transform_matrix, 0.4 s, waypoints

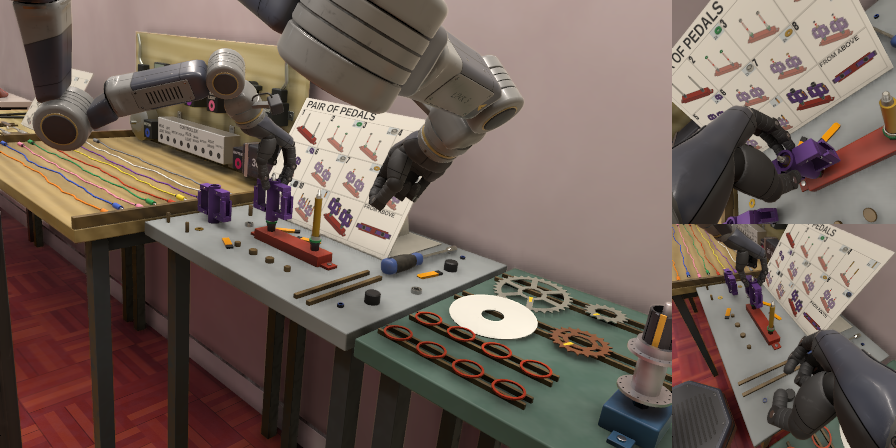R 355 -280 178, -31 36 -88, 76 65 0, 11, tips 18 29 106, 18 65 108, 7 43 74, -10 40 66, -21 39 60. L 464 54 125, 2 2 -100, -100 -2 -2, 23, tips 16 -26 125, 25 -64 125, 7 -65 126, -10 -43 56, -22 -42 51. Base. Camera -260 -757 390, 72 63 -30, 68 -73 9
right matrix: -0.572 0.761 -0.306 0.355 0.672 0.648 0.359 -0.280 0.472 -0.001 -0.882 0.178; gripper: 0.011; thumb: 0.018 0.029 0.106; index: 0.018 0.065 0.108; middle: 0.007 0.043 0.074; ring: -0.010 0.040 0.066; little: -0.021 0.039 0.060
left matrix: 0.018 -1.000 0.021 0.464 -1.000 -0.017 0.022 0.054 -0.021 -0.021 -1.000 0.125; gripper: 0.023; thumb: 0.016 -0.026 0.125; index: 0.025 -0.064 0.125; middle: 0.007 -0.065 0.126; ring: -0.010 -0.043 0.056; little: -0.022 -0.042 0.051
base: 0.000 0.000 0.000

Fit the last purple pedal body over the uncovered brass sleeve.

right matrix: -0.571 0.761 -0.306 0.355 0.672 0.648 0.358 -0.280 0.471 -0.001 -0.882 0.178; thumb: 0.018 0.029 0.107; index: 0.017 0.066 0.108; middle: 0.007 0.044 0.074; ring: -0.010 0.041 0.066
left matrix: 0.018 -1.000 0.021 0.460 -1.000 -0.017 0.021 0.077 -0.021 -0.021 -1.000 0.152; gripper: 0.033; thumb: 0.015 -0.021 0.125; index: 0.024 -0.072 0.125; middle: 0.006 -0.072 0.126; ring: -0.010 -0.042 0.060; little: -0.022 -0.040 0.056
